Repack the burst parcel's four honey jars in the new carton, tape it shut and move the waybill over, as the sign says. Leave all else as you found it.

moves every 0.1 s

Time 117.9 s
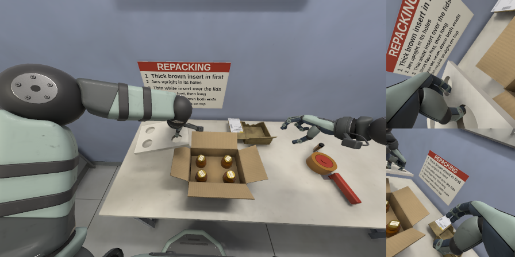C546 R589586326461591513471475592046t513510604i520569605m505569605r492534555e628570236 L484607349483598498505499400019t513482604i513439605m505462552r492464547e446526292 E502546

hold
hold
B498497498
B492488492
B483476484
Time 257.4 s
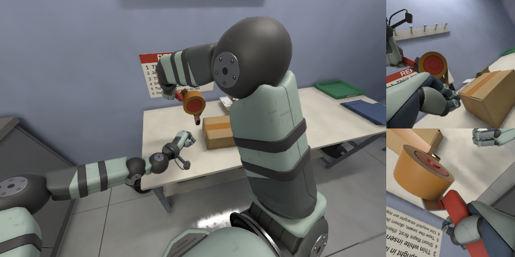C546 R479575387499524597476594476000t515538601i517544604m505524569r493519566e520514293 L500613341556571543490557419000t511467604i517461604m503458605r489452602e411570268 E470546

L453489473495496502500
L453489473496496502500
L454490472496496502500i500499500
L454489473496496502500r500501500
L454489473496496502500
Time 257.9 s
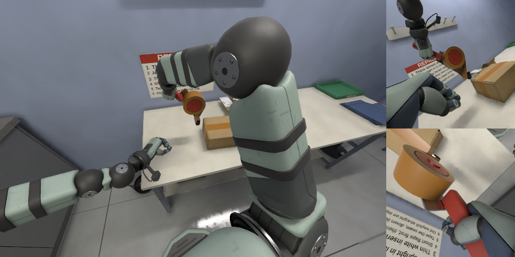C546 R479576387499524597477594476000t515538601i517544604m505524569r493519566e520514293 L475608327550576541494551414000t511467604i517461604m503458605r489453602e394560248 E470546

L454490473496496502500e475491451
L454489473495496501500t501497499
L454489473495496501500i501499500r500501500
L454489473496496502500
L455489474496496502500
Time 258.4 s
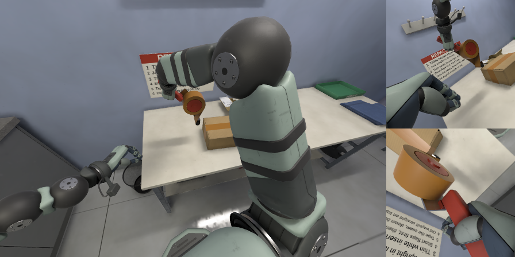C546 R479576388499524597477594476000t515538601i517544604m505524569r493519566e520514293 L450603313545580539500544410000t511467604i518461604m503458605r489454602e383556220 E470546

L455489474496496502500
L455489473496496502500r500501500
L455489473495496502500
L454489474495496502500
L455489474496496502500
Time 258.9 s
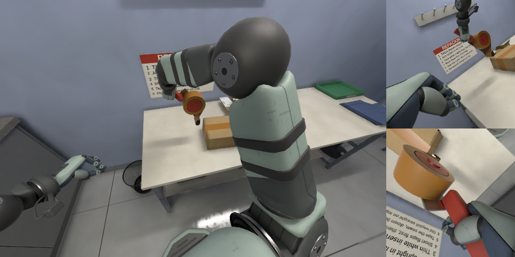C546 R479575388499524597477594476000t515538601i517544604m505524569r493519566e520515293 L427598301540584536504537407000t511467604i518461604m503458605r489455602e382560193 E470546

L455489474496496502500r500501500
L455489474496496502500
L455489474495496502500
L455489474495496502500
L456489475496496502500r500501500
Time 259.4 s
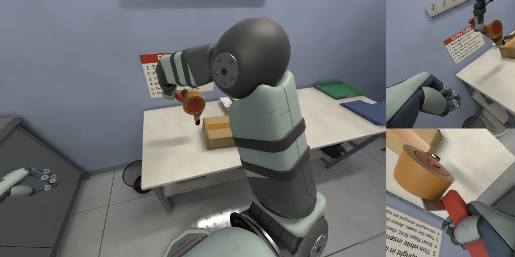C546 R479576388499524597477594476000t515538601i517544604m505524569r493519566e520515293 L399592286534588532511530405000t511467604i518461604m503458605r489456602e385569179 E470546

L458489476496496502500
L462490478496497502500i500499500
L472492483497497501500
L481494488498498501500r500501500
L491497493
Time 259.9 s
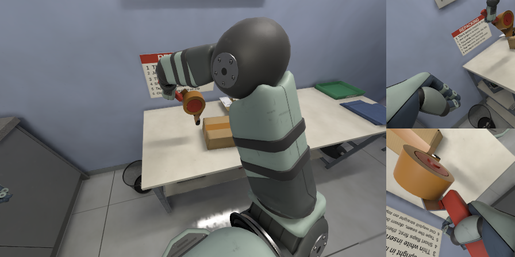C546 R479576388499524597477594476000t515538601i517544604m505524569r493519566e520515294 L381588276531591529516525404000t511467604i518461604m503458605r489457602e386571177 E470546

hold
hold
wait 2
L502499500
L503499501
L504499501
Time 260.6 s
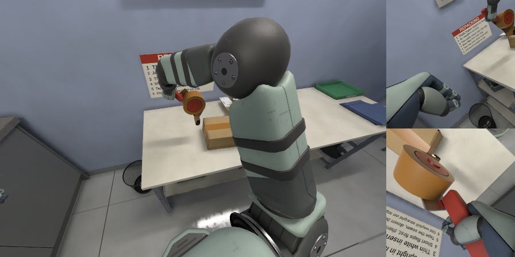C546 R479576388499524597477594476000t515538601i517544604m505524569r493519566e520515294 L380588276530591529516525404000t511467604i518461604m503458605r489458602e386571177 E470546

hold
hold
R502499499500501500500
R502500500499503502500
R502502500498506504500
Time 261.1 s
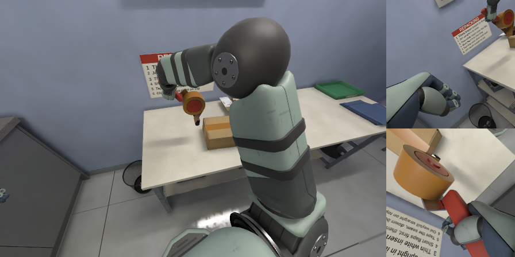C546 R479576388500524597474594476000t515538601i517544604m505524569r493519566e520515294 L380588276530591528516525404000t511467604i518461604m503458605r489458602e386571177 E470546

R502504501497510507500
R503506502497513509500
R503506502497514510500
R503505502497514511500
R503506502496514511500
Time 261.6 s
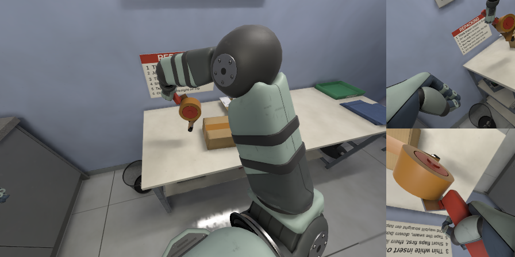C546 R480579389517531594453586480000t515538601i517544604m505524569r493519566e521517298 L380588276530591528516525404000t511467604i518461605m503458605r489458602e386571177 E470546

R504506502496515511500 Li500499500
R503506502496515511500
R503506502496514511500
R503505502496514511500
R504505502496514511500
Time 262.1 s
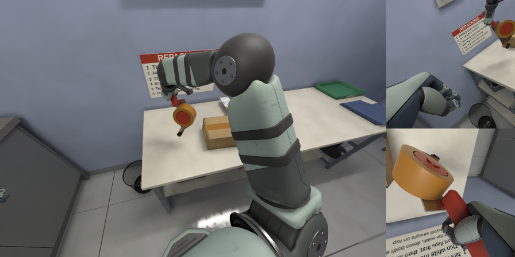C546 R482583391534542584432573491000t515538601i517544604m505524569r493519566e522520302 L380588276530591528516525404000t511467604i518461605m503458605r489458602e386571177 E470546

R503506502496514511500
R503505503496514511500
R503506502496514511500
R504505502496514511500
R504505502496514511500
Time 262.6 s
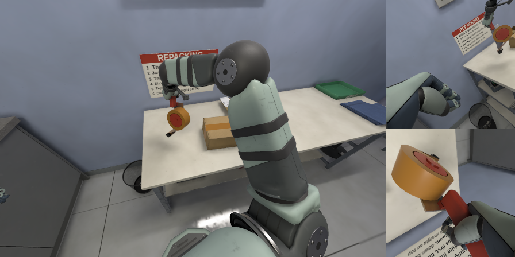C546 R483588392544554571418557507000t515538601i517544604m505524569r493519566e524523307 L380588276530591528516525404000t511467604i518461605m503458605r489458602e386571177 E470546

R504505503496514512500
R504505503496514512500
R504506503495514512500
R504505502495514512500
R504505502496515512500
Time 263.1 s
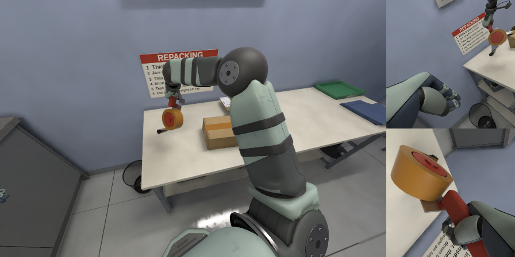C546 R484592394548569555412540527000t515537601i517544604m505524569r493519565e526526311 L380588276530591528516525404000t511467604i518461605m503458605r489458602e386571177 E470546

R504505503496514512500
R504505503496514512500
R505505503496514512500
R505506502496514513500e508510511
R504505502496514513500e509510510
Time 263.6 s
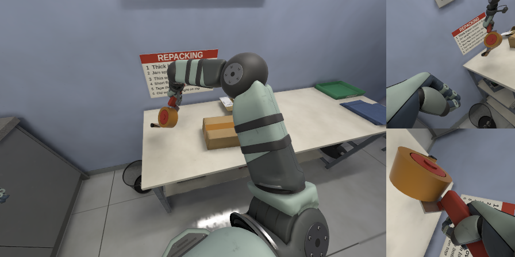C546 R486595395545580540415525546000t514537601i517544604m505524569r493519565e530530315 L380588276530591528516525404000t511467604i518461605m503458605r489458602e386571177 E470546

R505505503496514512500r500499495e507510509
R505505503496514512500r500499494
R505505503496515513500 Li500499500
R505505502496515513500
R505506502496514513500
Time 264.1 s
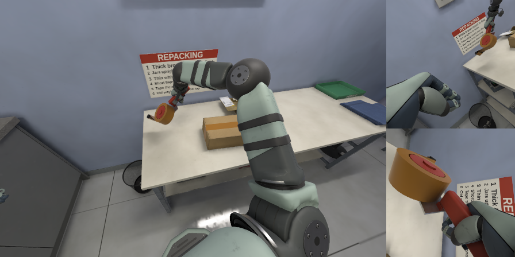C546 R487600397534591522428510569000t514537601i517544604m505524569r492519564e534533319 L380588276530591528516525404000t511467604i518461605m503458605r489458602e386571177 E470546

R505505502497514513500
R505505503497514513500
R505506503496514513500
R505506503496514513500
R506505502496514513500
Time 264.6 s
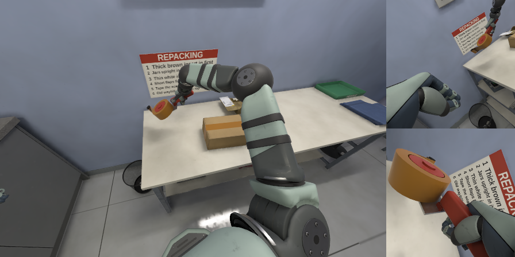C546 R489604398518598510447501585000t514537601i517544604m504524569r492519564e538537322 L380588276530591528516525404000t511467604i518461605m503458605r489458602e386571177 E470546

R505505502497514513500
R505505502497514513500
R505506502497514513500
R506506502496515513500
R505506502496514513500
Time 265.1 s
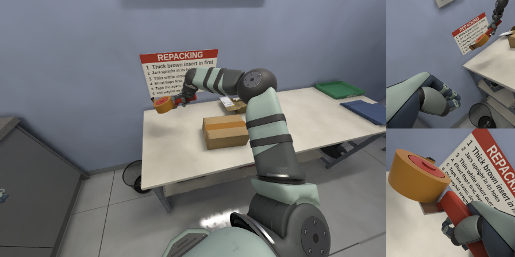C546 R490608400498600501472498596000t514537601i517544604m504524569r492519564e543541325 L380588276530591528516525404000t511467604i518461605m503458605r489458602e386571177 E470546

R505505502497513512500
R505505501498512511500
R504503500499509509500
R503501500499506507500
hold
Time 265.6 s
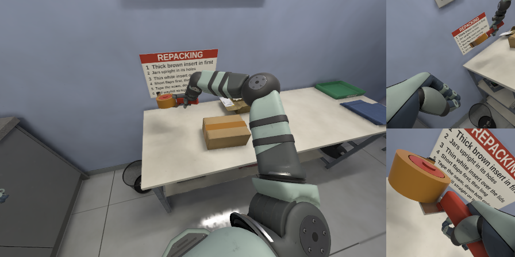C546 R491611400482598499491499600000t514537601i517544604m504524569r492519564e547544326 L380588276530591528516525404000t511467604i518461605m503458605r489458602e386571177 E470546

R501498499500501502500
hold
hold
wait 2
R502497499
R503497499
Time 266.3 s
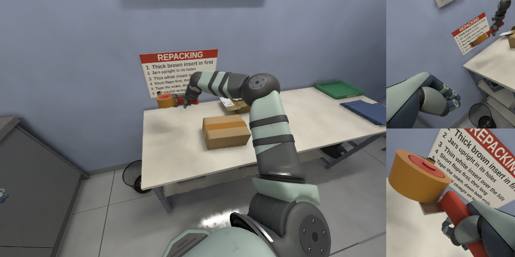C546 R491611400482598499492500600000t514537601i517544604m504524569r492519564e547544326 L380588276530591528516525404000t511467604i518460605m503458605r489458602e386571177 E470546

hold
hold
hold
B501498497
B504492489
B509483477
